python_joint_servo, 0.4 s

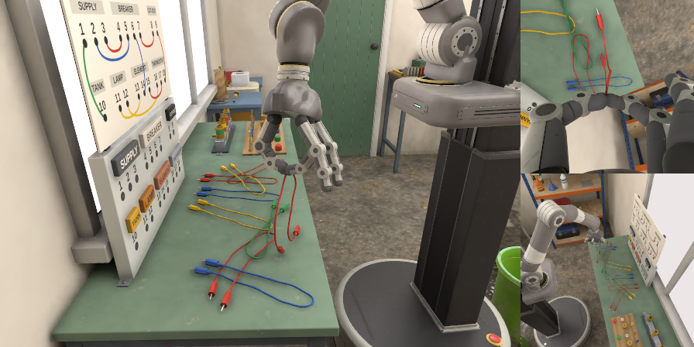R joints -6 30 28 111 -19 36 -117, 532 304 196, 10 23 -97, -81 58 5, 0, tips 0 -12 158, 30 95 176, 0 7 161, -30 95 176. Torso joints 820. Camera 623 925 479, -5 -91 -41, -100 8 -4
arm.servo_j([-0.102, 0.529, 0.480, 1.930, -0.325, 0.624, -2.039])
arm.gripper.move(0.000)
arm.move_thumb(0.000, -0.012, 0.158)
arm.move_index(0.030, 0.095, 0.176)
arm.move_middle(0.000, 0.007, 0.161)
arm.move_ring(-0.030, 0.095, 0.176)
torso.move(0.820)

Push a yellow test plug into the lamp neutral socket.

arm.servo_j([-0.239, 0.683, 0.411, 1.815, -0.380, 0.570, -1.929])
arm.move_thumb(0.000, -0.005, 0.154)
arm.move_middle(0.000, -0.007, 0.153)
